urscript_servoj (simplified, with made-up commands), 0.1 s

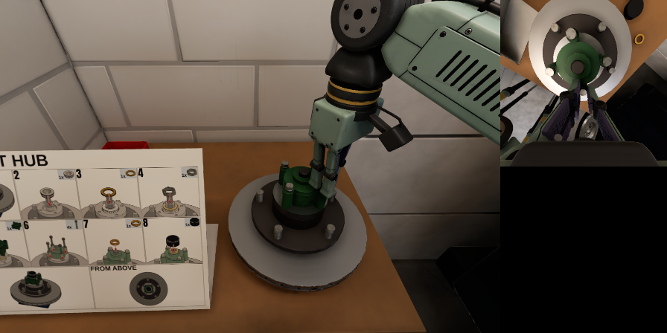R joints 86 113 -55 116 127 -108 5, 541 -108 210, 0 0 -100, 63 -77 0, 11. Torso joints 599. Base. Camera 241 5 488, 76 5 -65, 7 -100 0
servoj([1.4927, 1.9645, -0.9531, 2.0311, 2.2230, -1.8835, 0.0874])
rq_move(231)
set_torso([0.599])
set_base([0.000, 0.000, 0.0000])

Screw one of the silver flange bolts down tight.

servoj([1.4959, 1.9700, -0.9546, 2.0331, 2.2289, -1.8789, 0.1115])
rq_move(241)
set_base([0.000, 0.000, 0.0005])
